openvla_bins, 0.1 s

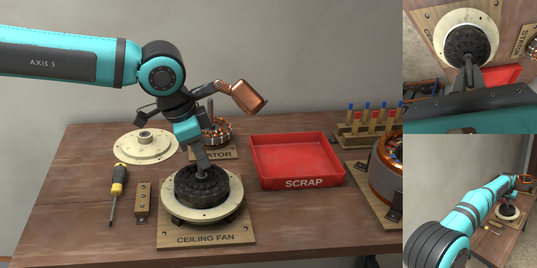R 4 53 860, 35 77 54, -15 -53 84, 16. Camera 639, -3 -84 -53

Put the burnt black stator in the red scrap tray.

129 121 125 128 128 128 1
